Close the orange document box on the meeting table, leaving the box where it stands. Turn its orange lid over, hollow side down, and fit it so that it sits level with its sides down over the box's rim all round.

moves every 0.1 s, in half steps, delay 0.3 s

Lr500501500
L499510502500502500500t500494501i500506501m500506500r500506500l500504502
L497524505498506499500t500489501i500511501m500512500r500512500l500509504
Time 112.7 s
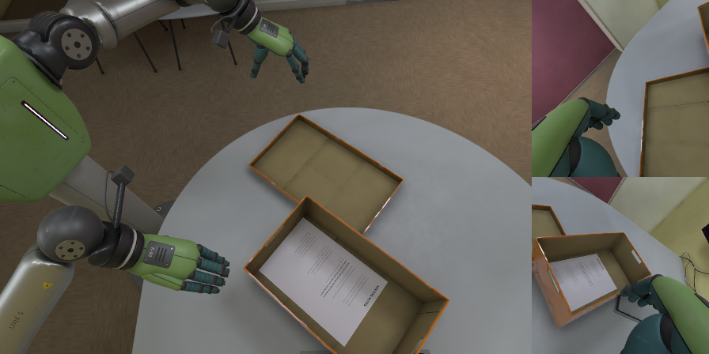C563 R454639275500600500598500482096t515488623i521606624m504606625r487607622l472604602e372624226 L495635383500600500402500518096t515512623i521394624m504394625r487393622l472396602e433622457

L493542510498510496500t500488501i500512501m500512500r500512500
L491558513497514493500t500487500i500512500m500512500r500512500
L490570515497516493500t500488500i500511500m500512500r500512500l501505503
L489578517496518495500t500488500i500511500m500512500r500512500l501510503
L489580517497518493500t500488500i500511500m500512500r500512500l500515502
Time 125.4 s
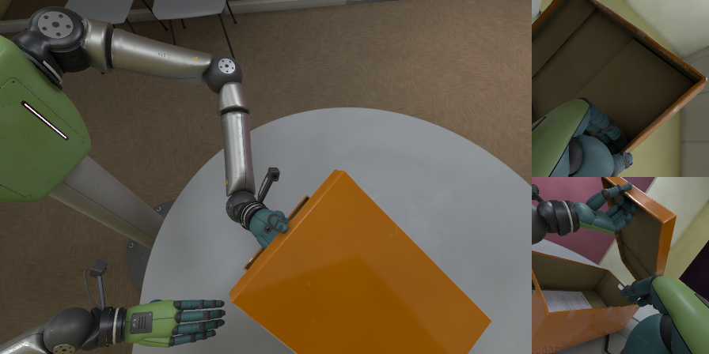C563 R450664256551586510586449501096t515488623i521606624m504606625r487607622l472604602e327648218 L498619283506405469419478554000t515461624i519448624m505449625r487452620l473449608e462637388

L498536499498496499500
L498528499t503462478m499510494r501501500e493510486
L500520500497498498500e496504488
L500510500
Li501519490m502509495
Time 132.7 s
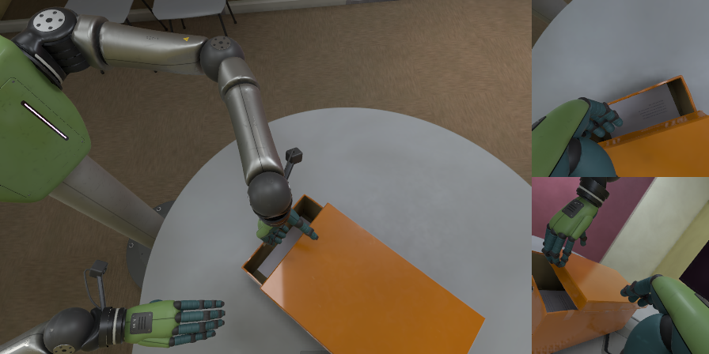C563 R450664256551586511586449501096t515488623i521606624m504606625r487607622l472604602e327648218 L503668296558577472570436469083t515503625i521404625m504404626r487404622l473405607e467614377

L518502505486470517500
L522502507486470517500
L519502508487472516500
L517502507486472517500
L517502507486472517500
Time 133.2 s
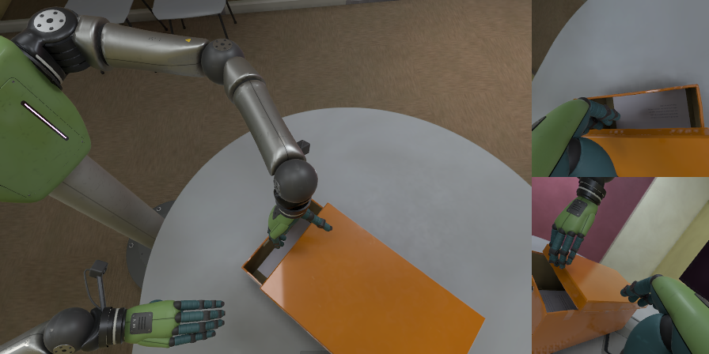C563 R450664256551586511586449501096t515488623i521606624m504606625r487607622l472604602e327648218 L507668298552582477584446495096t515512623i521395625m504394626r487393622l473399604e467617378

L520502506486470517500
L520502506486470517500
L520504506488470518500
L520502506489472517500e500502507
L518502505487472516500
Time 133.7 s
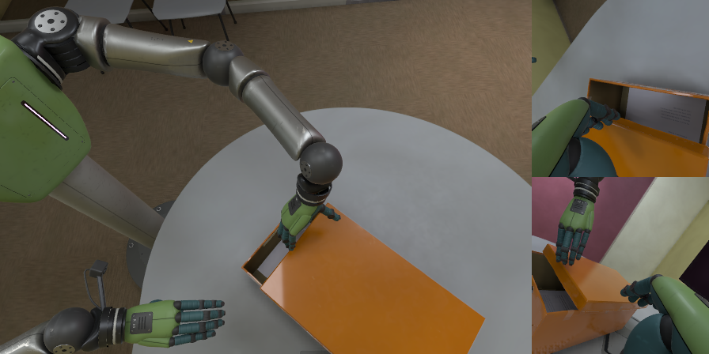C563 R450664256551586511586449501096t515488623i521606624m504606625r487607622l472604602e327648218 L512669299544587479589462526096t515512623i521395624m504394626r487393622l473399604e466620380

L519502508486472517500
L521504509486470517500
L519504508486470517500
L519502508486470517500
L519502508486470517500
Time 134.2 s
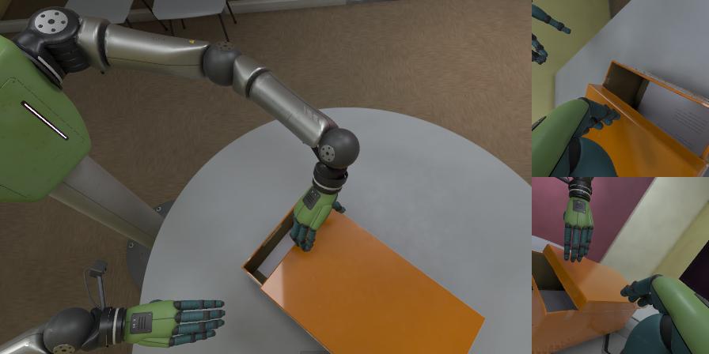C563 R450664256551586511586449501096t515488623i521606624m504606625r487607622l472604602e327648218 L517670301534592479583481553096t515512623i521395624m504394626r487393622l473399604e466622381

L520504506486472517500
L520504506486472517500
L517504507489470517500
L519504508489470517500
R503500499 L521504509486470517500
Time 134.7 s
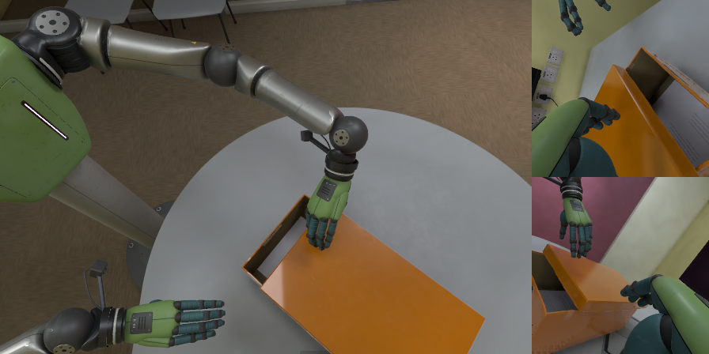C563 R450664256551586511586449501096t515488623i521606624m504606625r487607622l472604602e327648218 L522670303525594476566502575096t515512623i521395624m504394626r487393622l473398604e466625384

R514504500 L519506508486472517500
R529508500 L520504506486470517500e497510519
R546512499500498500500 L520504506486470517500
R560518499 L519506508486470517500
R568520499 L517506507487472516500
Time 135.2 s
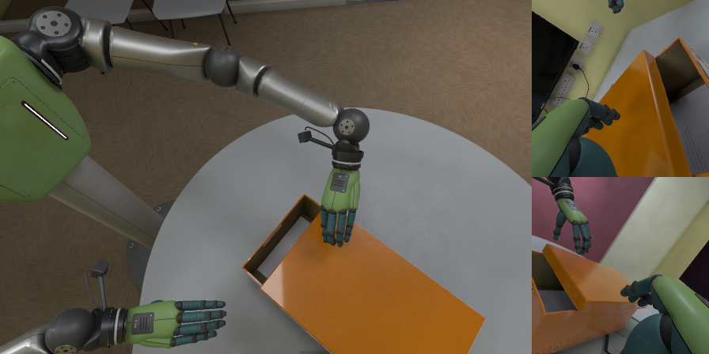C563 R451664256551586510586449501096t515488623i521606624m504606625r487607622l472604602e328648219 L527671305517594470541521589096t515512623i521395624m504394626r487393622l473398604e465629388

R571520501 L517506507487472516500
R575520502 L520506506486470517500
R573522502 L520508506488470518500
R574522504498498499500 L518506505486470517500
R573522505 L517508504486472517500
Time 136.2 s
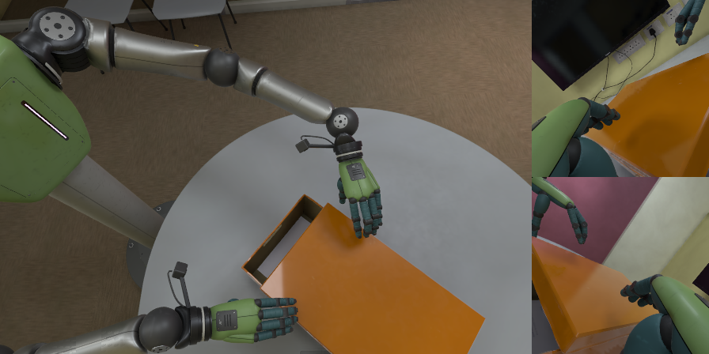C563 R487675257550586511586449503096t515488623i521606624m504606625r487607622l472604602e360649230 L536675307507588453479547586096t515512623i521395624m504394626r487393622l473398603e461638397

R503502502 L498502499e501496506
hold
L500500500500500500500
hold
hold
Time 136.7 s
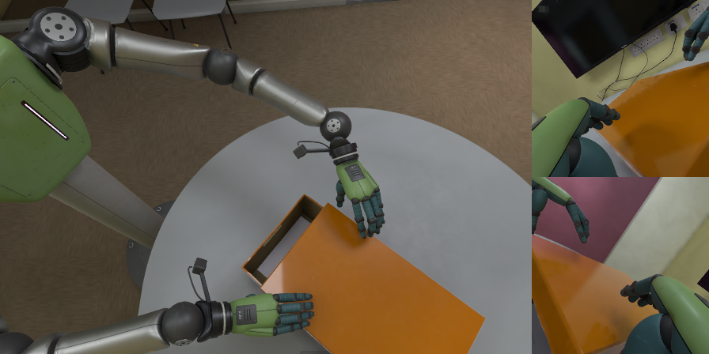C563 R494679259550586511586449503096t515488623i521606624m504606625r487607622l472604602e367649234 L537676307507587450467549581096t515512623i521395624m504394626r487393622l473398603e460639399

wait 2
R507498507 L492502490
R513496516 L484502480
R513496516 L484502480498500499500
R508496510 L491498489
R504492508 L493494493
R501490506498500499500 L497490498498500499500
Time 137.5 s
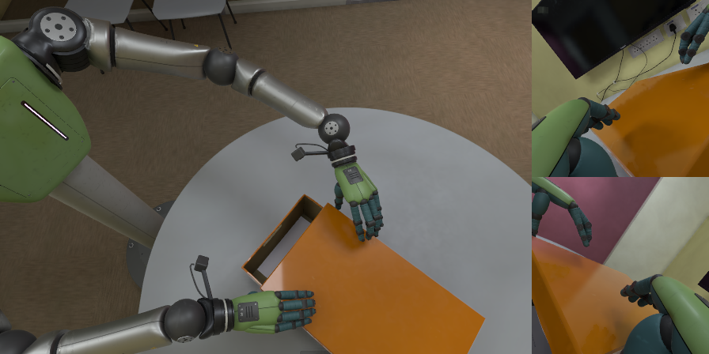C563 R496678261550586511586449503096t515488623i521606624m504606625r487607622l472604602e368649236 L535676304507587450467549581096t515512623i521395624m504394626r487393622l472397603e460640399

R494492508t503503501 L492492504t504498502
R486496514499500497500t504504502 L485496512497498501500
R477498523 L475500520497498501500t505496502
R470500531t505505502e477524502 L468500527498500499500t506496502
R465498535e474526502 L463500531498500499500t507496502
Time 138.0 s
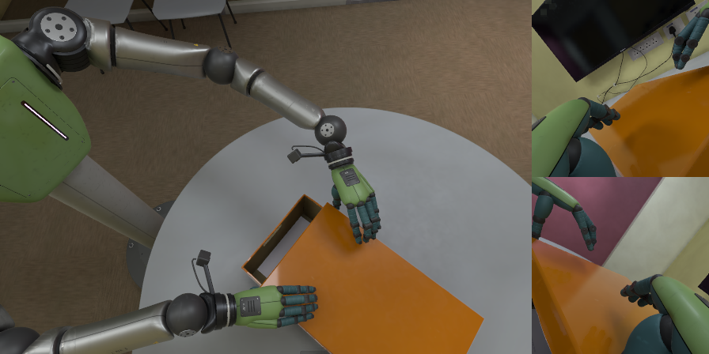C563 R496677263550586510586449504096t513485622i521606624m504606625r487607622l472604602e369649237 L533675303508586449467550580096t512514622i521395624m504394626r487393622l472397603e460640401

R464498533499500497500t506506502e473528504 L463500531
R466498533t506506503 L464500529497500501500t507497502
R470498531t506507503 L466500526t507497501
R476500525500502500500 L473500518
R482500519 L480500513t508497502e492492526
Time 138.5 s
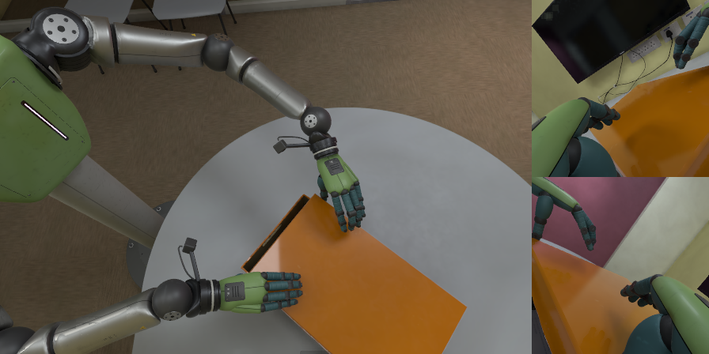C563 R488677270552585510585448505096t513485622i521606624m504606625r487607622l472604602e362656237 L525675311509585449468551579096t513512623i521395624m504394626r487393622l472397603e456641415

R492498512501500498500t506507503 L489500505e497492515
hold
Rt507508503
Lt508495502
R502500504 L497502498498498499500
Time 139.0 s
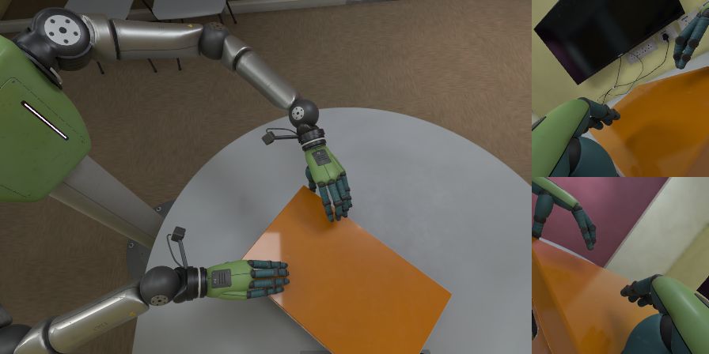C563 R482676275552585509585447505096t514486622i521606624m504606625r487607622l472604602e358660238 L519675316509585448468552579096t514514622i521395624m504394626r487393622l472397603e453639423

R498508506501502498500t507508503 L496508499t509495502
R497516508499502497500 L494516501496498499500t509495502
R497520508499500494500 L494522498496500499500
R500522507499500494500 L495524497497500498500t509495502
R501522506498502496500 L495522497497498498500
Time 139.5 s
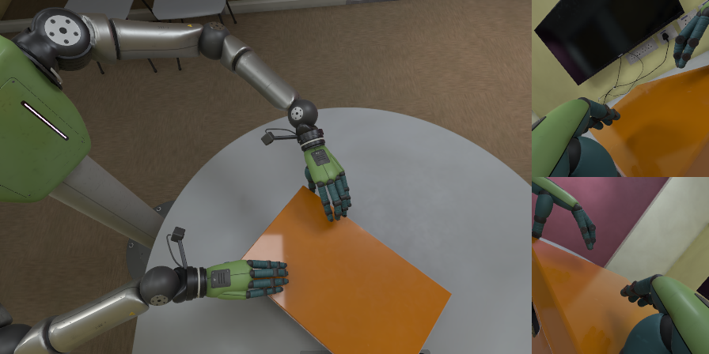C563 R482678275552585508585447505096t515487623i521606624m504606625r487607622l472604602e358660238 L519676317510585448468553579096t514513623i521395624m504394626r487393622l472397603e453640423

R501516506498502496500 L497520498497498498500
R501512506 L495516497t509495502
R502508504502500497500 L496510495497500501500
Lt509495502
hold
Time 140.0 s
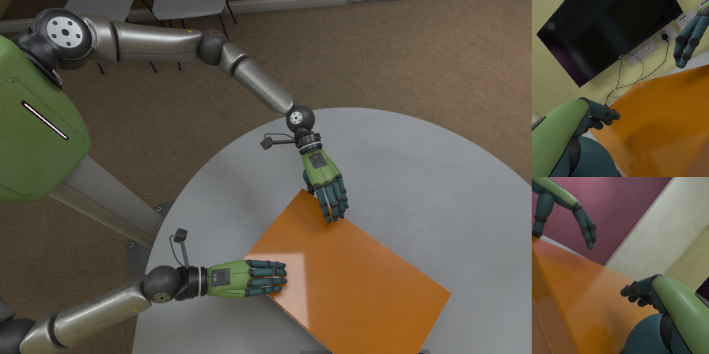C563 R481683276555583506583445507096t515488623i521606624m504606625r487607622l472604602e356664241 L519681317513583446470555578096t515513623i521395624m504394626r487393622l472397603e451645423

hold
R493498496t507508502 L504502505
R484494487 L510498514t510495502
R476478482 L513480523
R471460483t503502501 L516458534t503498501
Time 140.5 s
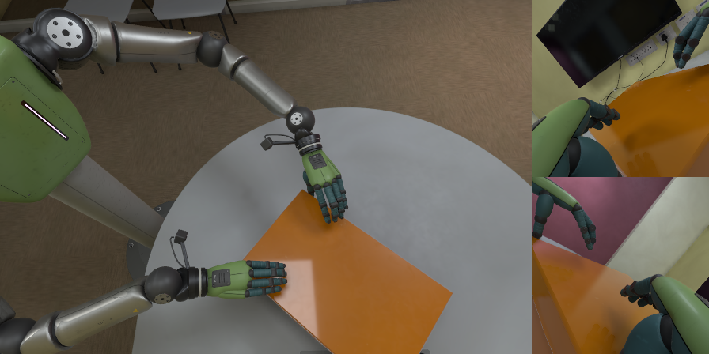C563 R481684276555583506583444507096t515488623i521606624m504606625r487607622l472604602e355665241 L519682317513583445471556578096t515512623i521395624m504394626r487393622l472397603e450646423

R461436484t498497499 L512434544t496502500e502458540
R457422489t495494498 L505422544t492504499e501450546
R461426493t494494498 L501426539e498456539
R467438495 L500438533t496503499e495464533
R482468498 L500466519
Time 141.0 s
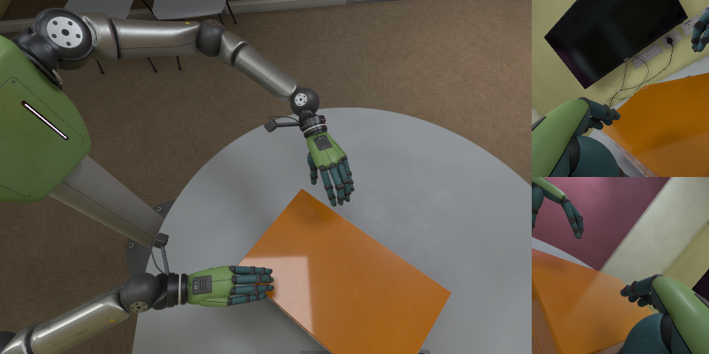C563 R473673271556583507582444506096t520493625i521606624m504606625r487607622l472604602e349662235 L522671326513582445470556577096t521508624i521395624m504394626r487393622l472397603e450641428

Lt499501500
R500500500
R500500500
hold
hold
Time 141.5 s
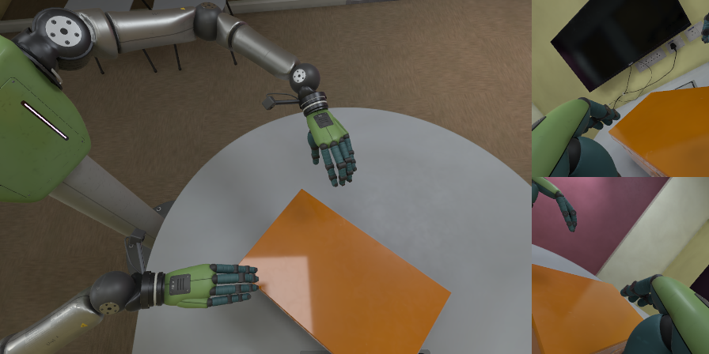C563 R467662270556583507582444506096t515488623i521606624m504606625r487607622l472604602e346657229 L522660331512583445470556577096t515512623i521395624m504394626r487393622l472397603e450633435

hold
hold
hold
hold
hold
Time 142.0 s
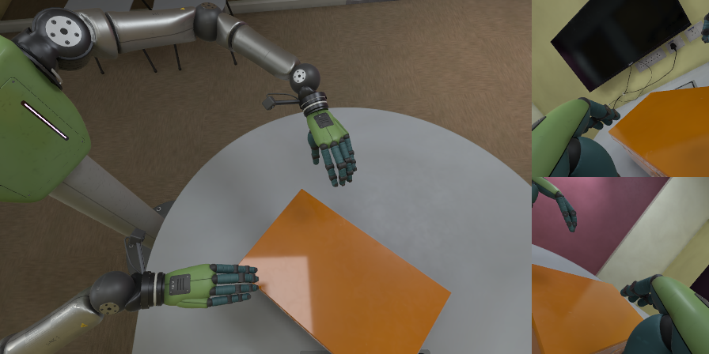C563 R467662271556583507582444506096t515488623i521606624m504606625r487607622l472604602e346657229 L522660331512583445470556577096t515512623i521395624m504394626r487393622l472397603e450633434

hold
hold
hold
hold
hold
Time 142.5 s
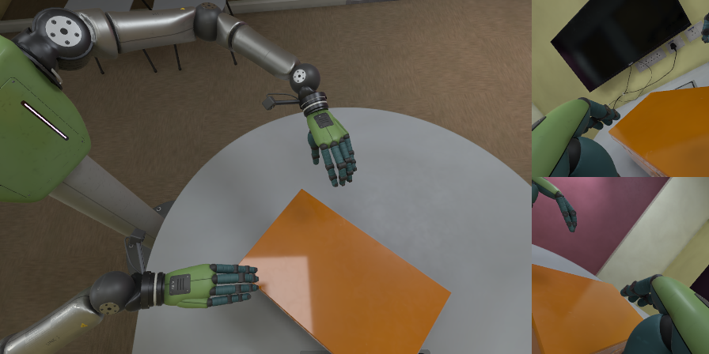C563 R467662271556583507582444506096t515488623i521606624m504606625r487607622l472604602e346657229 L522660331512583445470556577096t515512623i521395624m504394626r487393622l472397603e450633434

done
